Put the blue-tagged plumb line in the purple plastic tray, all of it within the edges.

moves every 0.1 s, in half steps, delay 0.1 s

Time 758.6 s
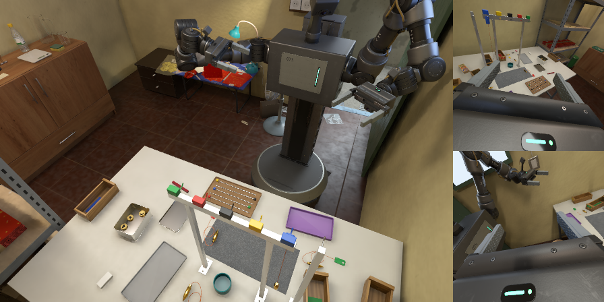C546 R508616477588523459456513411110e442647551 L584628410413521456456504590110e639566475

hold
B501500497
B504500488
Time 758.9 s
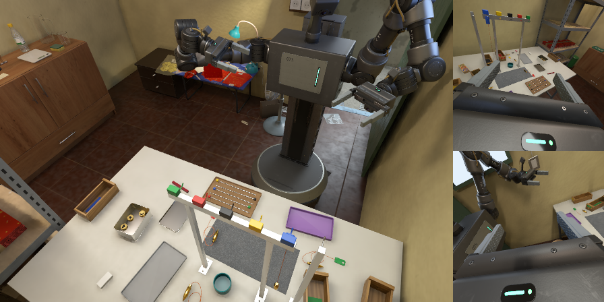C546 R508616477588523459456513411110e442647551 L584628410413521456456504590110e639566475

B507500476
B511500463
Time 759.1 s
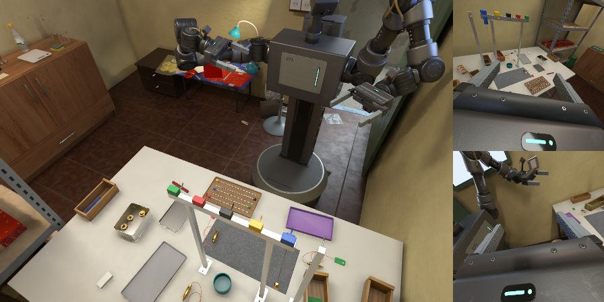C546 R506616478587523457454513412110e441647552 L581628410412521458458504591110e637566474

R494502501 L494500501 B515499453
L494500501 B519499443
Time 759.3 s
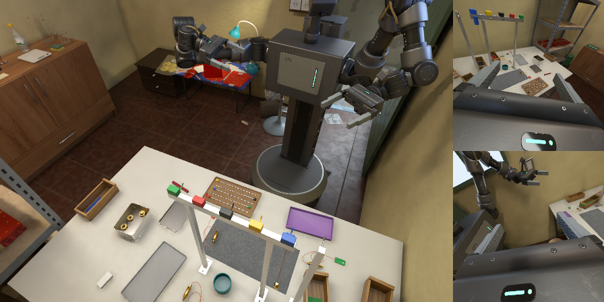C546 R500616481585523452449513415110e440647558 L572628409409521463463504593110e632566471

B521499434
R498500502 B523499428
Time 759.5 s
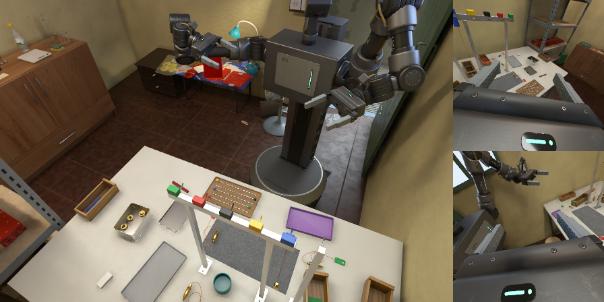C546 R491616486581523445442513420110e438647567 L556628408407521471471504596110e623566465

B525498421
B526498418
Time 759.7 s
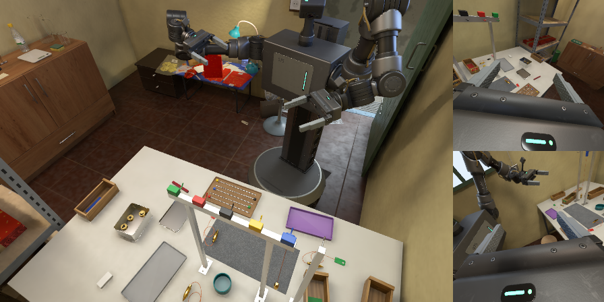C546 R481616494574523437434513426110e437647579 L538628409404521481481504598110e610566459

L498500502 B526498417
B526498418
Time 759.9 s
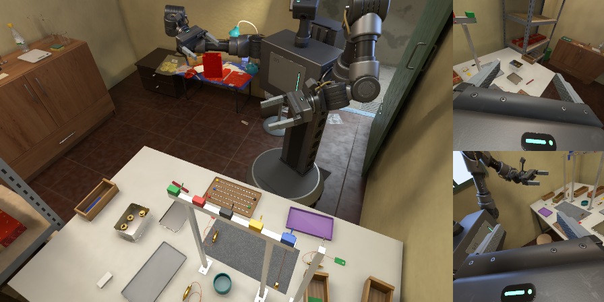C546 R471616504566523429425513435110e438647594 L517628413403521492493504600110e595566454

B526498419
L500498502 B524498425
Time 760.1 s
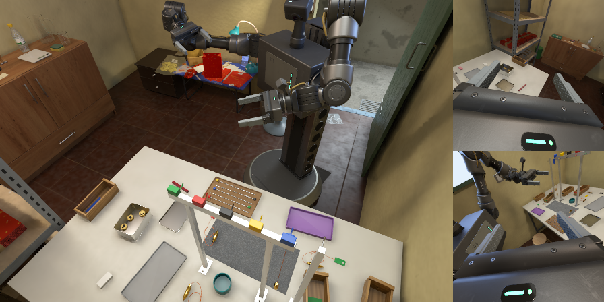C546 R462616515557523421418513444110e440647608 L497628419402521504505504600110e579566450

B522498430
B520499438
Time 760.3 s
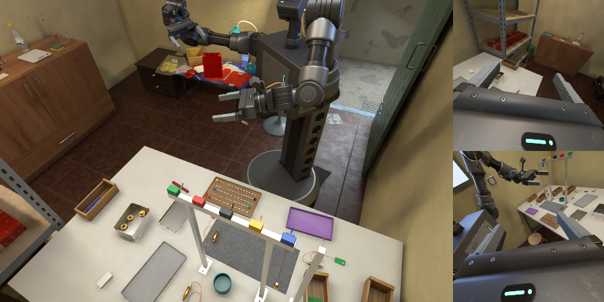C546 R455616525549523416413513453110e443647621 L479628427403521514516504599110e565566449

B517499448
L504500499 B513499458
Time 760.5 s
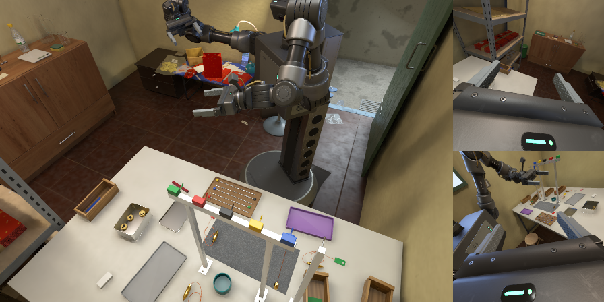C546 R451616535541523412409513461110e447647631 L466628434405521523524504597110e552566449

B510499468
L505498497 B506499481
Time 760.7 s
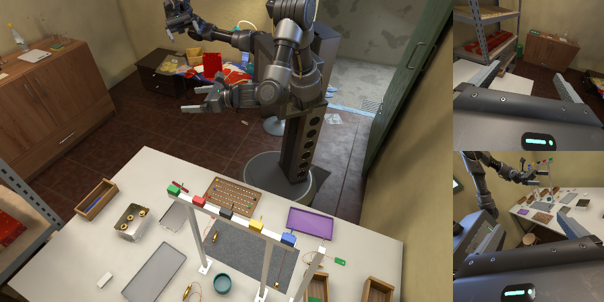C546 R448616541536523410407513466110e450647638 L458628439406521528530504595110e544566450

R503498496
L505500495
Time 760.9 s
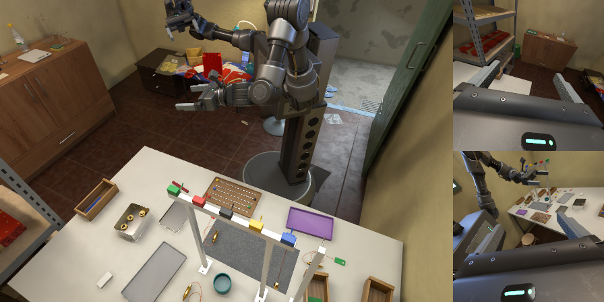C546 R447616543534523409406513468110e452647642 L454628442407521530532504595110e539566450

hold
L502500498
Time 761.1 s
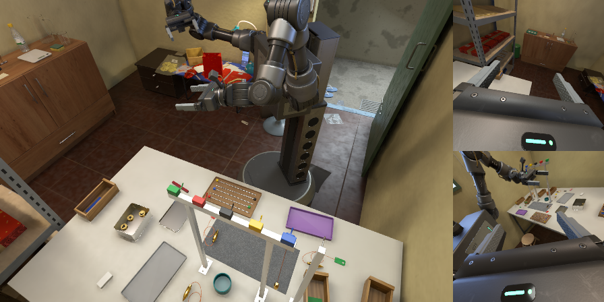C546 R447616543534523409406513468110e452647642 L455628441407521530531504595110e539566450

hold
R498502502
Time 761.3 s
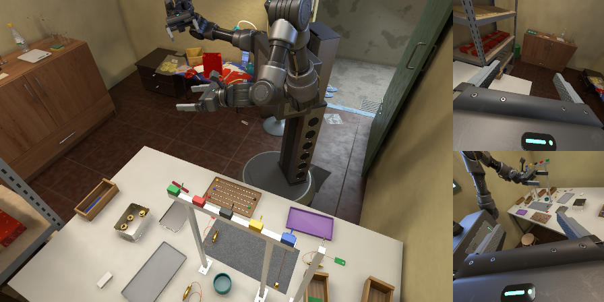C546 R448616542534523409406513468110e452647642 L455628441407521530531504595110e539566449

hold
hold
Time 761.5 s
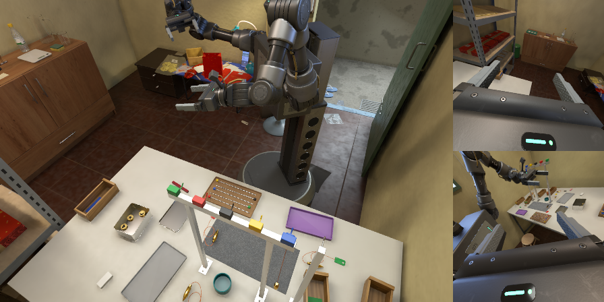C546 R447616543534523409406513468110e452647642 L455628441407521530531504595110e539566449

L508500491500496498460
L514500478503492496460
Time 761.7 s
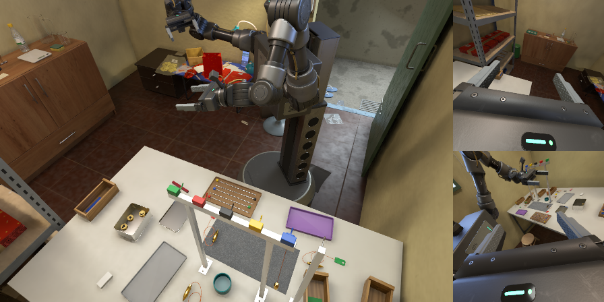C546 R447616542534523409406513468110e452647642 L455628441407521530531504595110e539566449

L530500461504486493460
L544500442507482487460
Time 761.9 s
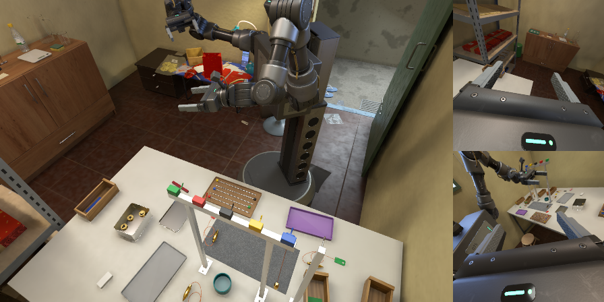C546 R447616543534523409406513468110e452647642 L457628438406522527528502596093e541565450

L558500422507474483464
L565502411508470481500e531488520
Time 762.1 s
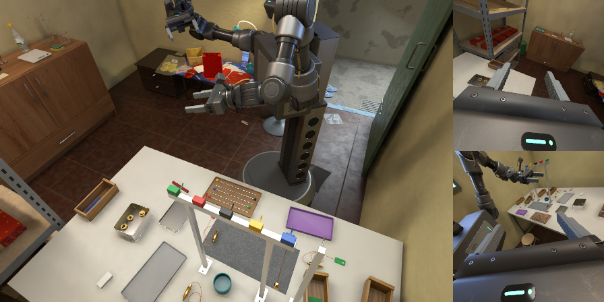C546 R447616543534523409406513468110e452647642 L462629432406526521521499598064e544564451

L568502405508468481500e515492525
L568502405508468479500e514494521
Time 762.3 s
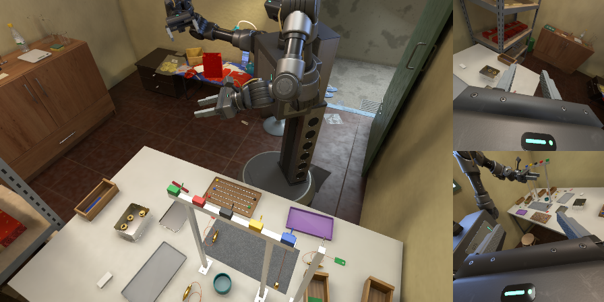C546 R448616542534523409406513468110e452647642 L469629422406532511510495599050e548563452

L568502403508468479500e513494517
L568502403508468479500e493498513
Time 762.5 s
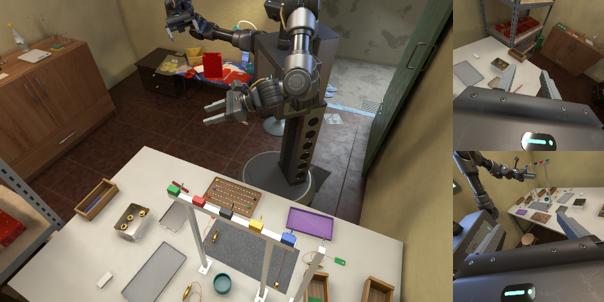C546 R447616543534523409406513468110e452647642 L476629413408538502499491600050e549562455

L571504402508468481500e484502507
L568504403508466479500e492502500
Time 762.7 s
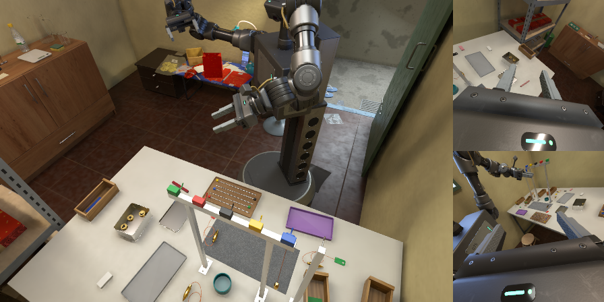C546 R448616543534523409406513468110e452647642 L483629403411545493487489598050e550562456

L568504403508466479500e483506493
L568502403508468479500e473510484
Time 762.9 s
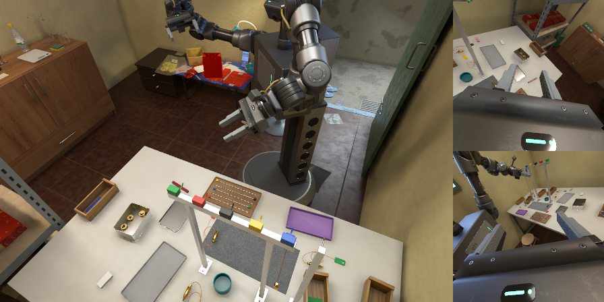C546 R447616542534523409406513468110e452647642 L490629393415551485475487596050e549562455

L568504403508468479500e476512477
L566504403508468481500e483510472
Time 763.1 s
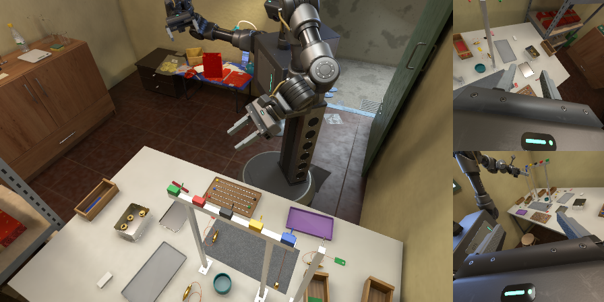C546 R447616543534523409406513468110e452647642 L498630383421558477464486592050e546563454

L569502400508466481500e471516462
L569502402508466479500e470520455
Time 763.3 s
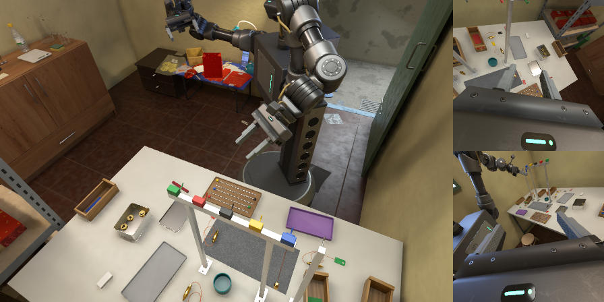C546 R447616542534523409406513468110e452647642 L504630373428563471452486587050e545564451

L566502403508468479500
L564502403508468479500
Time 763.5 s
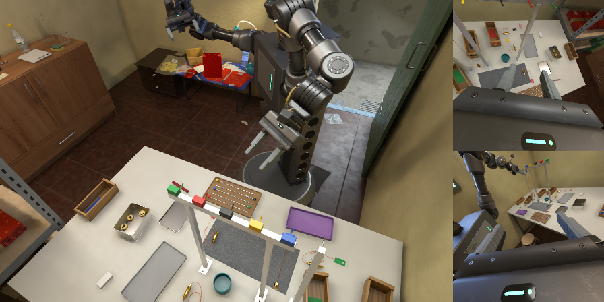C546 R447616542534523409406513468110e452647642 L512630363437570465442487580050e542566447

L565502401508468481500
L563502398508468481500
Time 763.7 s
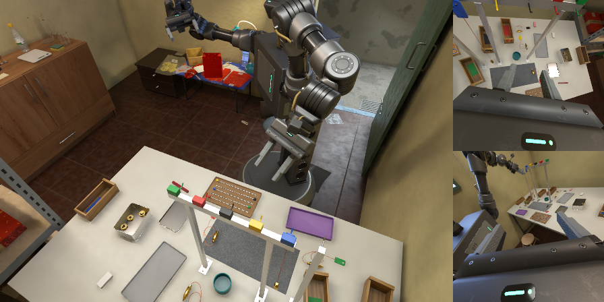C546 R447616543534523409406513468110e452647642 L518630353446575461432489573050e541567441

L557502399508468481500
L551502398508468479500
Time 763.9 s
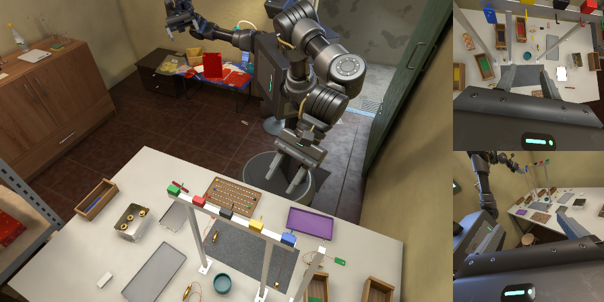C546 R447616543534523409406513468110e452647642 L525631343456579458424492564050e542570435

L537502407507470483500
L522500419505476485500
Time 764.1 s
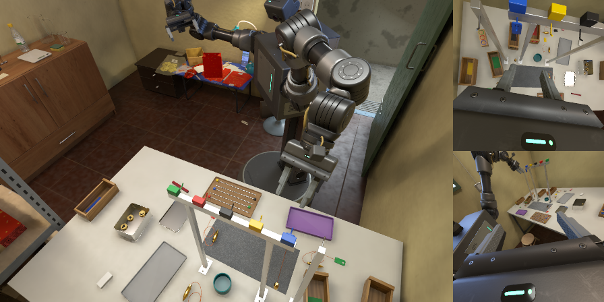C546 R447616542534523409406513468110e452647642 L530631333466584457417495555050e543573428

L507500442502482490500
L499500463501488494500
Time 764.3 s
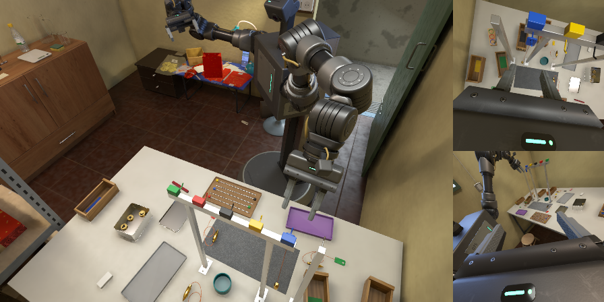C546 R447616542534523409406513468110e452647642 L532631325474586456413499549050e544577421

L497498485
hold
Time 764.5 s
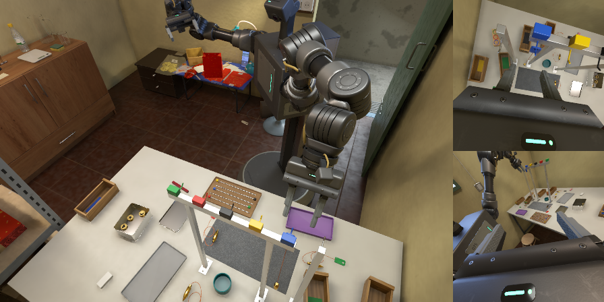C546 R447616542534523409406513468110e452647642 L531631322477587456411499545050e545579418

hold
L500500502
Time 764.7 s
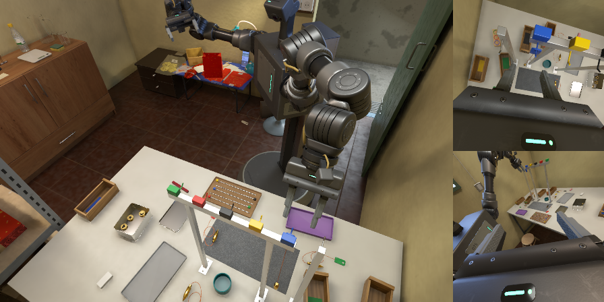C546 R447616542534523409406513468110e452647642 L531631322477587456411499545050e545579417

L498500500
L495504495
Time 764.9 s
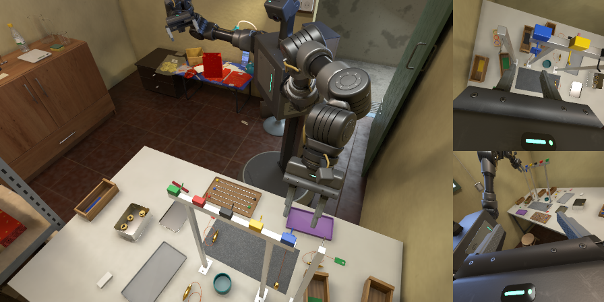C546 R447616542534523409406513468110e452647642 L531631322477586455411499545050e545579417

L492508488
L485512481
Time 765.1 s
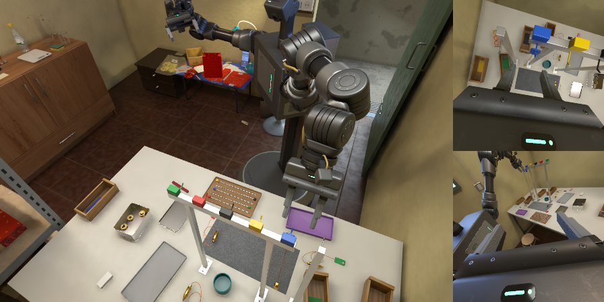C546 R447616543534523409406513468110e452647642 L531631321477586455411500545050e545579417

L483516474
L480514467500500498500
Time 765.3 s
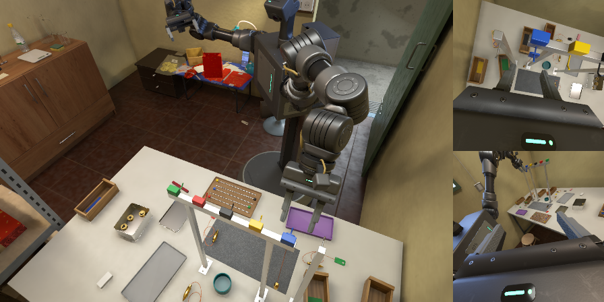C546 R447616543534523409406513468110e452647642 L529633319477586455411499545050e545581415

L482512468
L485506475
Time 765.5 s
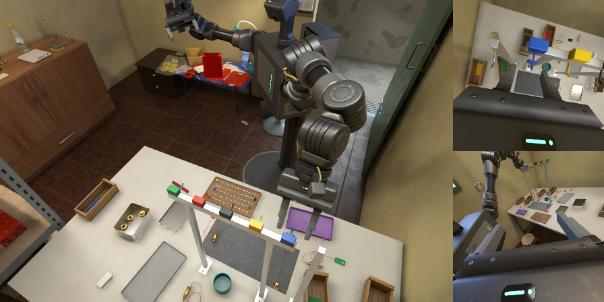C546 R447616542534523409406513468110e452647642 L527634316478587456411500545050e545583412

L489502482
L494498491
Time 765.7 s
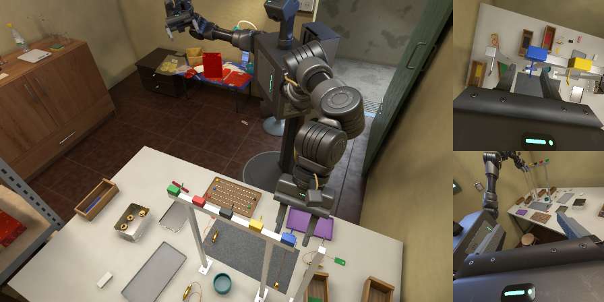C546 R447616542534523409406513468110e452647642 L526635313478587456411500545050e546586409

hold
hold
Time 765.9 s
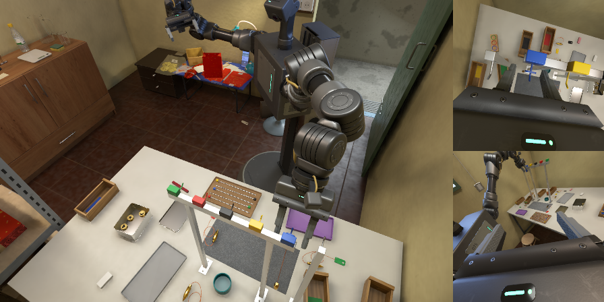C546 R447616542534523409406513468110e452647642 L525635312478587456411500545050e547587408

L500500500500500500497
hold
hold
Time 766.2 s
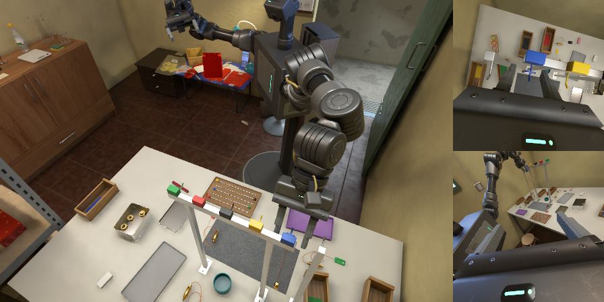C546 R447616542534523409406513468110e452647642 L525635312478587456411500545048e546587408

L502498500500500500497
hold
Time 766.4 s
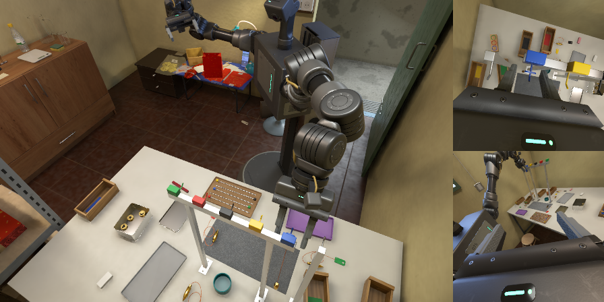C546 R447616542534523409406513468110e452647642 L525635312478587456411500545044e547587408

L500498500500500500497
L500500500
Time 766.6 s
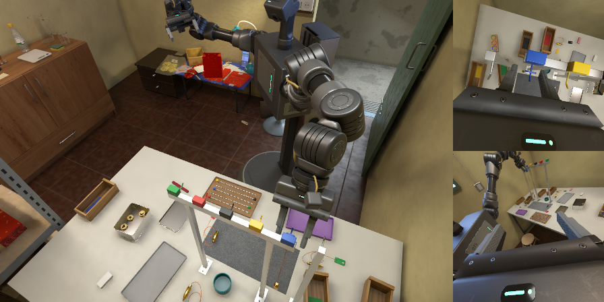C546 R447616542534523409406513468110e452647642 L525635312478587456411500545041e547587408

L500500500500500502497
hold
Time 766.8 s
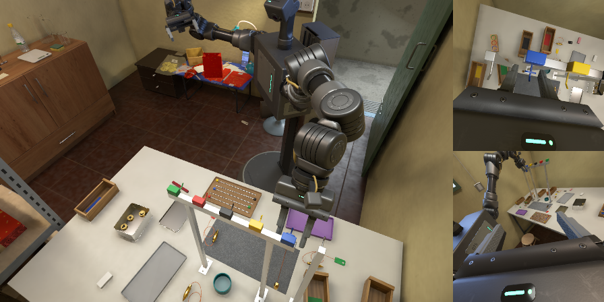C546 R447616542534523409406513468110e452647642 L525635312478587456411500545038e547587408

L500500500500500500497
hold
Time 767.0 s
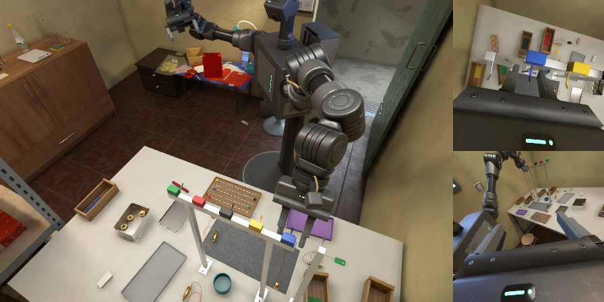C546 R447616542534523409406513468110e452647642 L525635312477587456411499545035e547587408

L500500500500500500497
hold
